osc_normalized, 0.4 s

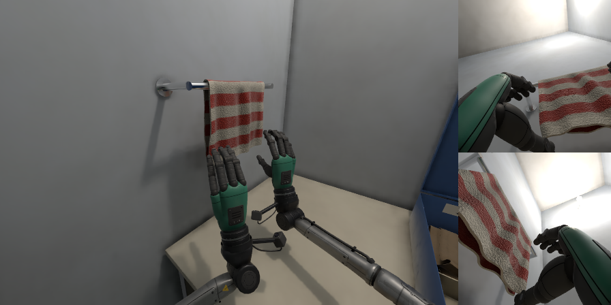R 732 -54 290, 83 39 40, -36 -18 91, 87, tips 15 -4 124, 21 98 125, 4 98 126, -13 98 122, -28 99 105. L 589 55 285, 83 40 39, 35 17 -92, 88, tips 15 4 124, 21 -98 125, 4 -98 126, -13 -98 122, -28 -99 105. Base. Head 5 5. Camera 216 8 459, 94 9 -34, 8 -100 -2

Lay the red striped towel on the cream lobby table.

[0.045, 0.046, 0.038, 0.013, -0.034, -0.035, -0.82, 0.000, 0.000, 0.000, 0.000, 0.000, 0.000, 0.000, 0.000, 0.000, 0.000, 0.000, 0.000, 0.000, 0.000, 0.000, 0.061, 0.031, 0.046, 0.009, -0.035, 0.002, -0.82, 0.000, 0.000, 0.000, 0.000, 0.000, 0.000, 0.000, 0.000, 0.000, 0.000, 0.000, 0.000, 0.000, 0.000, 0.000, 0.000, 0.000, 0.000, 0.000, 0.000]
